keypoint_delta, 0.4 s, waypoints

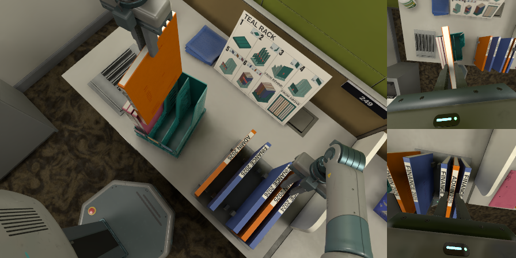R 308 872 45, -18 96 -19, 73 0 -68, 24. L -105 540 346, 1 100 0, 87 -1 -50, 18. Camera 1139, 0 96 27, 100 0 0

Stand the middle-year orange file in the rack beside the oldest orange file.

R500546499501500499501500499 L498558501484500508514500490
